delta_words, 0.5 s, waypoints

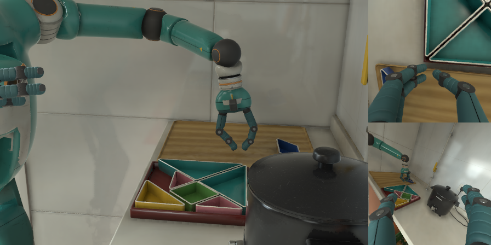R -235 183 672, 87 7 48, 46 -42 -78, 126, tips 0 -75 146, 12 74 147, -12 74 147. L 148 439 1127, 17 98 -12, -97 19 13, 11, tips 0 15 145, 12 -14 146, -12 -14 147. Base. Camera 521, 0 32 95, 100 -1 0

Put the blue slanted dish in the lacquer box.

R right 0 L right 110 down 12 away 78 tipaway 5 ccw 1 tipright 2 open 1t500499500i500501500m500500500 B500500500
